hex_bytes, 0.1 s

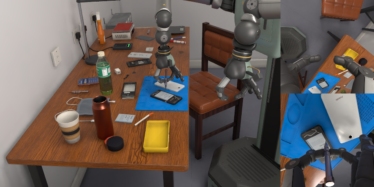R 72 701 1329, 2 100 -4, 89 0 46, 5, tips 0 -13 129, 23 81 144, 0 10 131, -23 81 144. L 266 552 885, -17 98 -8, -91 -18 -37, 26, tips 0 23 129, 23 -102 129, 0 -21 131, -23 -102 129. Base. Camera 770, -4 49 87, 100 8 0

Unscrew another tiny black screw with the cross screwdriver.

7F57F47FC81F7FBAD6FFF800800800800800800800800800800800800800800800800800800CA1800800800800800800800800800800800800800800800
